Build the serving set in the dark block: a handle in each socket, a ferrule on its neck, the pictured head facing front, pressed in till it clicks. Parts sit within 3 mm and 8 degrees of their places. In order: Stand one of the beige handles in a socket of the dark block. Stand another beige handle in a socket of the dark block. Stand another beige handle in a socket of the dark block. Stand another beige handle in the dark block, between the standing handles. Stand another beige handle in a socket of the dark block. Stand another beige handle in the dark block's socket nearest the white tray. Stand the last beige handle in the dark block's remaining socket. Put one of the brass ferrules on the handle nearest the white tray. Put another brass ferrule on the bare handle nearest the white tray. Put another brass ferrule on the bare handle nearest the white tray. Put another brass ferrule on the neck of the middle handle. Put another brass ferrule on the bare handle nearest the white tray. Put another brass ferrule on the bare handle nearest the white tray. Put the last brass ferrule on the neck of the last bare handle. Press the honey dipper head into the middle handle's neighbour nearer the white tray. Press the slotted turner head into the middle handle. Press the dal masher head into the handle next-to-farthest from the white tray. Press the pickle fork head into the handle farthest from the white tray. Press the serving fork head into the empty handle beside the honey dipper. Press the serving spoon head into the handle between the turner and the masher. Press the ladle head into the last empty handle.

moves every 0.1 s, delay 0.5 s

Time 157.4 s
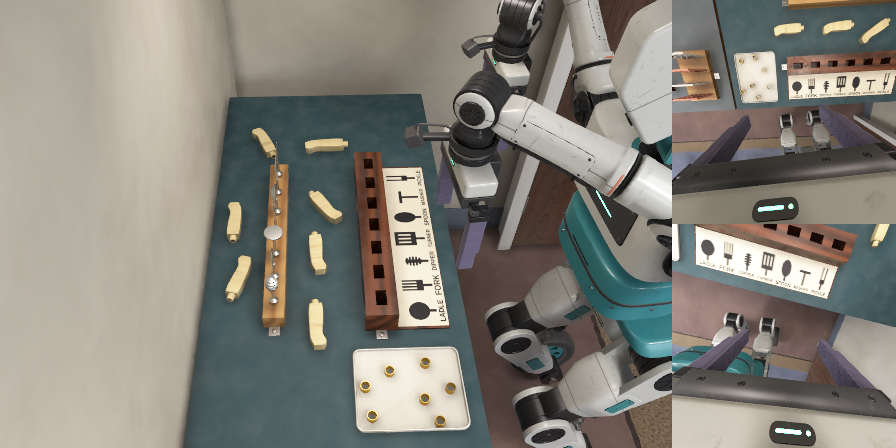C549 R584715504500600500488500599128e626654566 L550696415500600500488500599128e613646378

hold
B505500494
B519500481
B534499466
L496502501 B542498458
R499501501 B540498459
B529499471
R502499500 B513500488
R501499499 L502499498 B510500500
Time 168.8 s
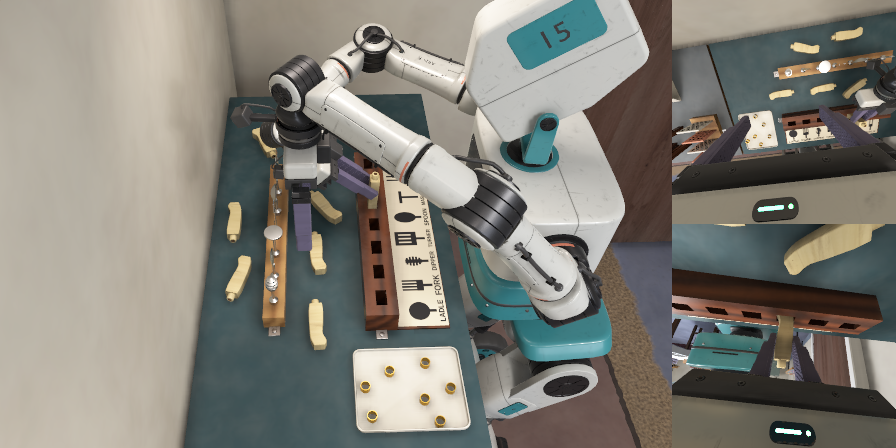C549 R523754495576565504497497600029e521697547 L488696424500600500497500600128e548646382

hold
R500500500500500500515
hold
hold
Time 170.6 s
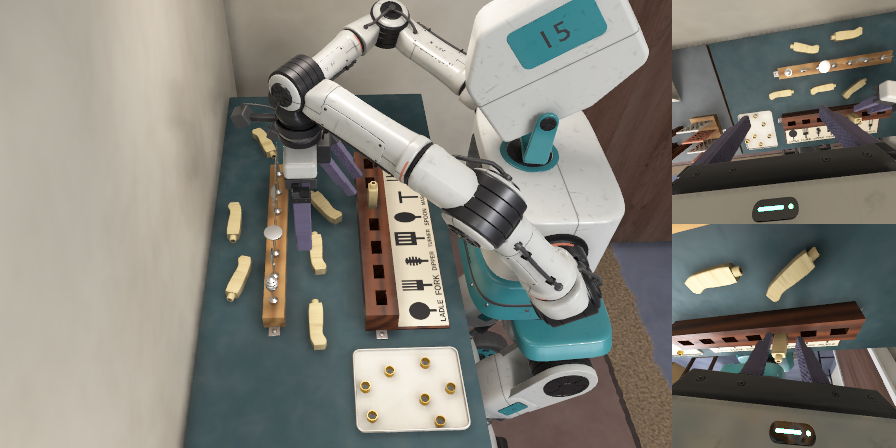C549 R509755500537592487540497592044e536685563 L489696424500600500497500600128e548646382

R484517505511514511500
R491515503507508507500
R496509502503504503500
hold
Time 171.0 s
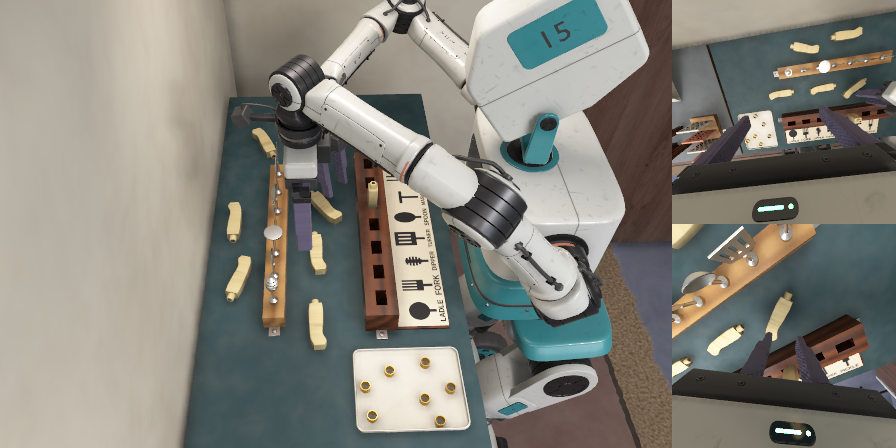C549 R498762504500600501571499570044e539680564 L489696424500600500497500600128e548646382

hold
hold
hold
hold
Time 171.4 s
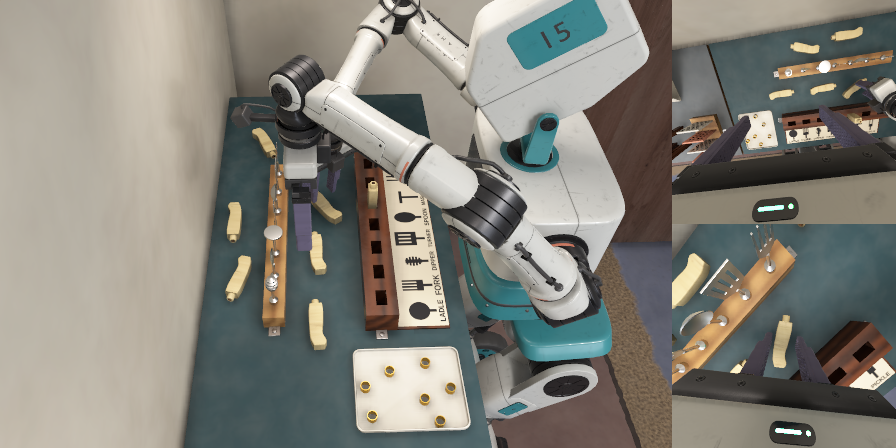C549 R493768506490598514581500559044e535678559 L488696424500600500497500600128e548646382

R500510500
R500520499500500501500
R500521499
R500515500
R501508500
hold
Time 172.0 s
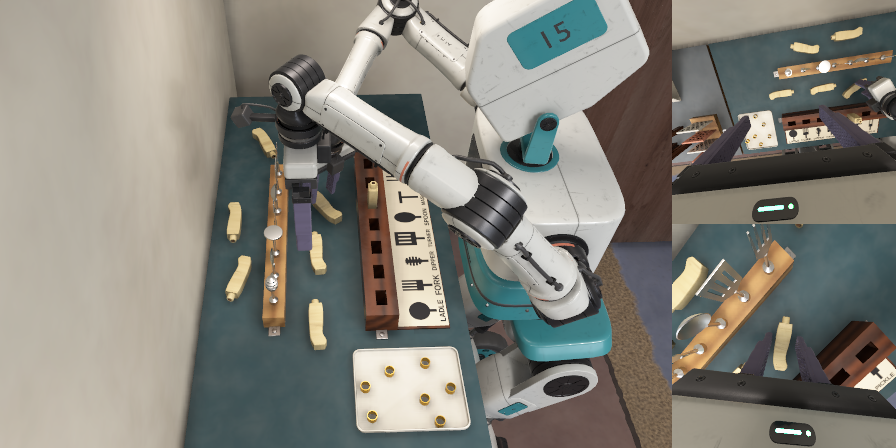C549 R493769506490599514581500559044e534679559 L489696424500600500497500600128e548646382

hold
hold
R500500500500500500478
hold
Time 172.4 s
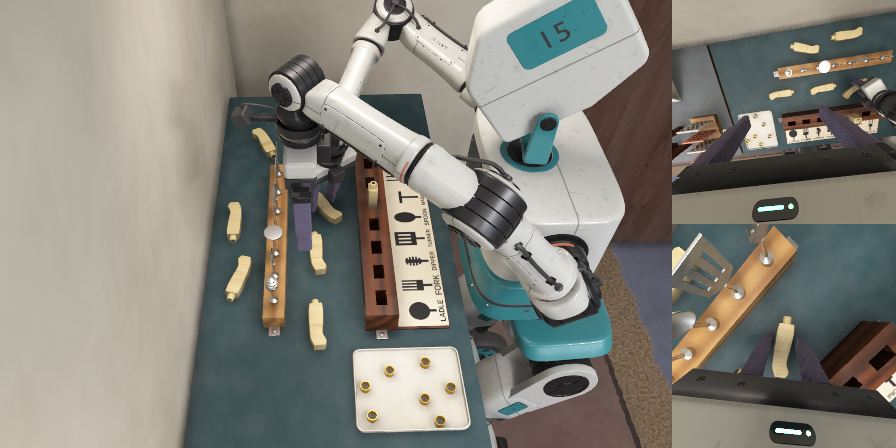C549 R493776506489598514581500559044e533682558 L488696424500600500497500600128e548646382

hold
hold
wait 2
R501495502500503500500
R502487505500510500500
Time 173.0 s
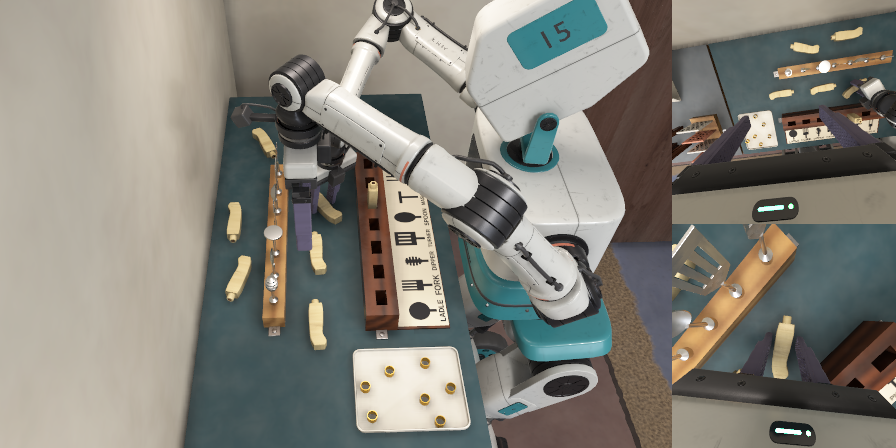C549 R493776506489598514581500559031e533682558 L488696424500600500497500600128e548646382

R505487508500516500490
R508496512500521499500
R507507512500520499500
R504512507500513500500e499502500
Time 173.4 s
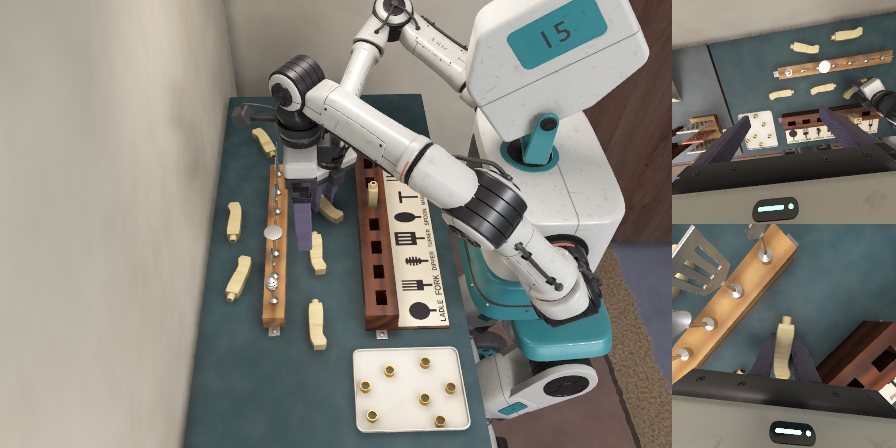C549 R493776506490598514582500558029e533682558 L488696424500600500497500600128e548646382

R502510502500506500500
R501504500
hold
R500500500500500500500
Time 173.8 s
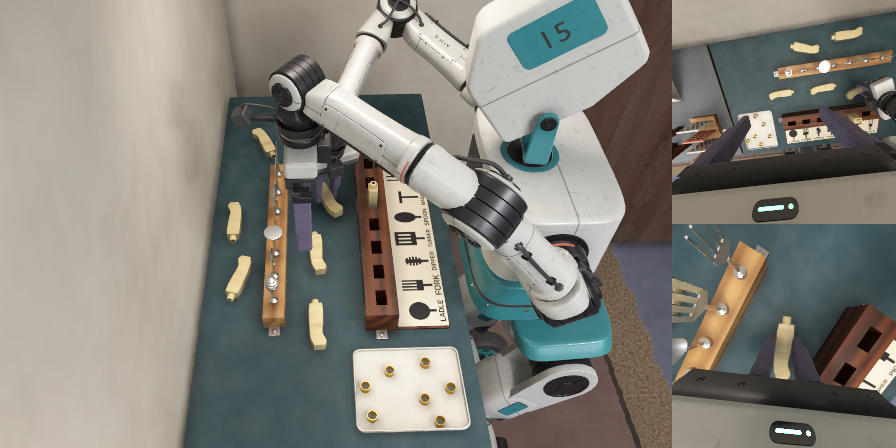C549 R496775511495599516595500531028e535681560 L488696424500600500497500600128e548646382

hold
R500500500500500500516
hold
hold
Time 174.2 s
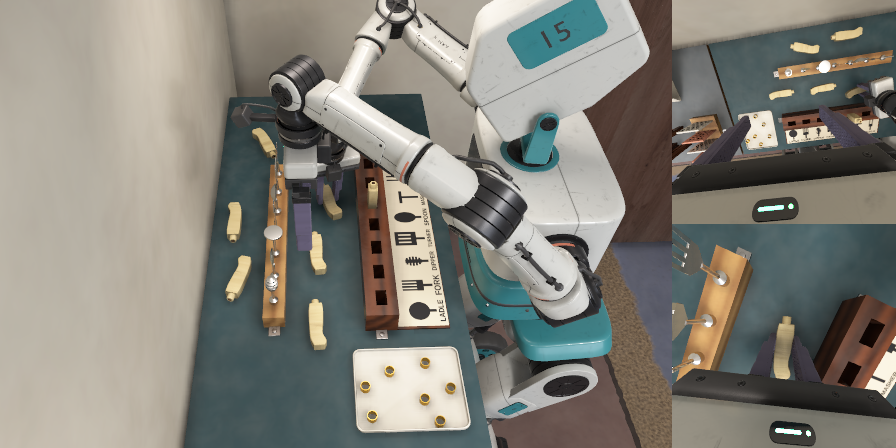C549 R497776511495598517596500528028e534682560 L488696424500600500497500600128e548646382

hold
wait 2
R499500500495500499500
R499498501486500496500
R500497502477500492500
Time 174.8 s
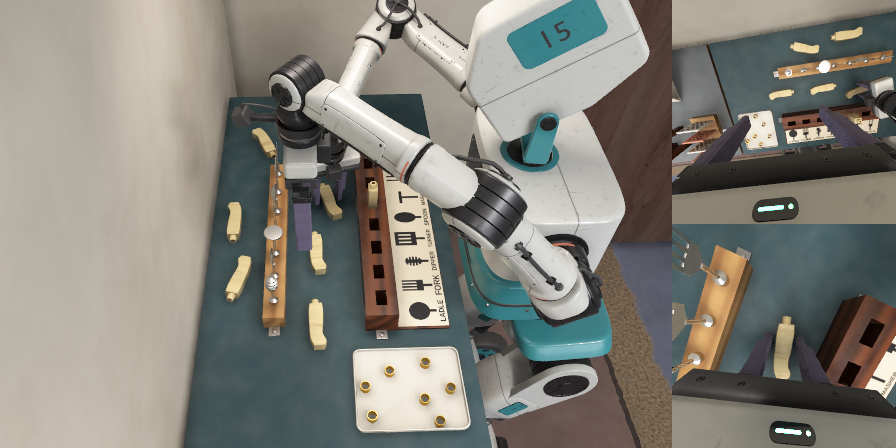C549 R497776511495598517596500528044e534682560 L488696424500600500497500600128e548646382

R500497502469500490500
R500498502466500489500
R499498502465500489500
R499499501466500489500
R500500501470500491500
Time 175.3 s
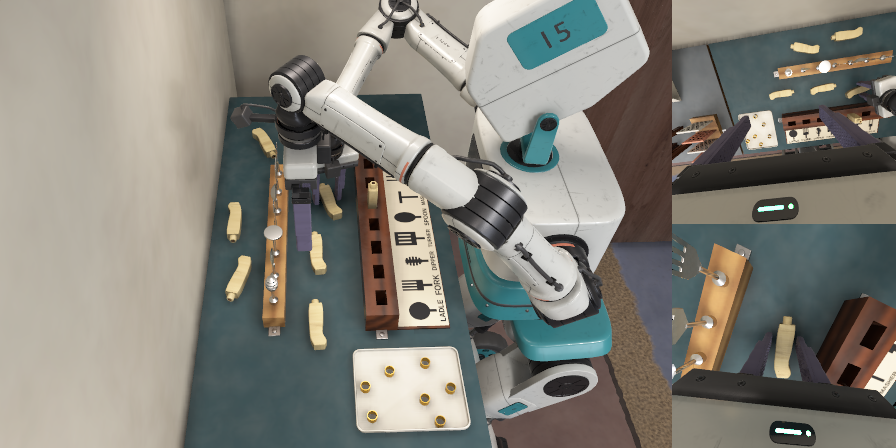C549 R497776511501600497596500528044e541687569 L488696424500600500497500600128e548646382

R500500501476500493500
R500499501482500495500
R500500500489500497500e496506497
R500500499
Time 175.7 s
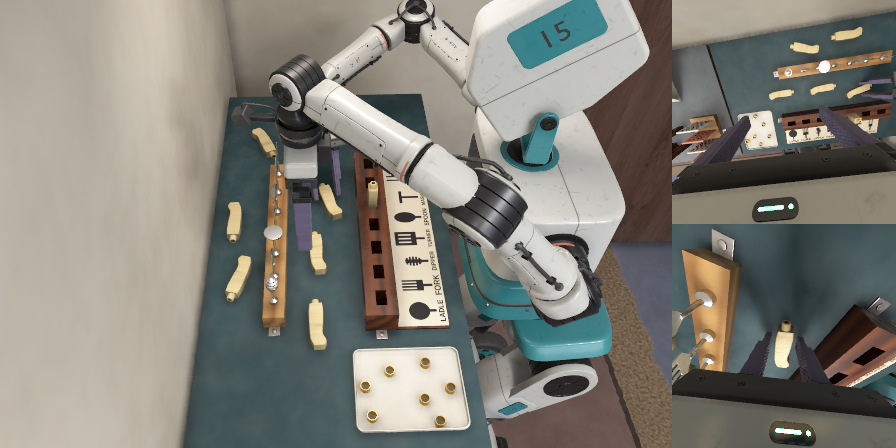C549 R496775512514587453596500528044e551700580 L489696424500600500497500600128e548646382

hold
hold
hold
hold
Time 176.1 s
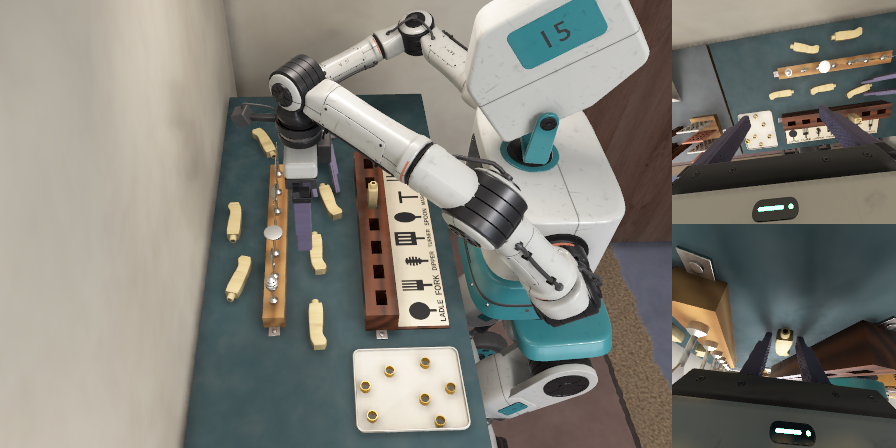C549 R496775513521564426596500528044e551707580 L488696424500600500497500600128e548646382

R501500500500497500500
R501501500500495500500
R500501499500496500500
hold
